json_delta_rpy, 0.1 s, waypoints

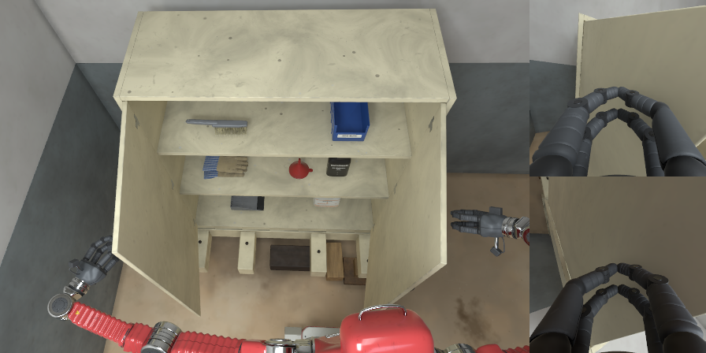R 454 -304 1487, 42 60 -68, -40 79 46, 0, tips 18 -7 147, 18 6 147, -18 6 147, -18 -7 147. L 356 812 1443, 91 -39 -10, -36 -91 22, 0, tips 18 5 146, 18 -5 146, -18 -5 146, -18 5 146. Camera -30 224 2656, 47 7 -88, 5 -100 -5

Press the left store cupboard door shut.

{"right": {"position": {"x": -0.4, "y": -0.1, "z": -0.8}, "thumb": {"thumb_x": 0.0, "thumb_y": 3.8, "thumb_z": -1.7}, "index": {"index_x": 0.0, "index_y": -7.8, "index_z": -2.8}, "middle": {"middle_x": 0.0, "middle_y": -7.7, "middle_z": -3.0}, "ring": {"ring_x": 0.0, "ring_y": 7.5, "ring_z": -3.0}}, "left": {"position": {"x": 0.2, "y": 0.0, "z": -0.2}, "rotation": {"roll": -0.2, "pitch": 0.6, "yaw": 0.4}, "thumb": {"thumb_x": 0.0, "thumb_y": -14.6, "thumb_z": -7.9}, "index": {"index_x": 0.0, "index_y": 21.8, "index_z": -11.9}, "middle": {"middle_x": 0.0, "middle_y": 21.7, "middle_z": -11.9}, "ring": {"ring_x": 0.0, "ring_y": -21.7, "ring_z": -11.9}}}
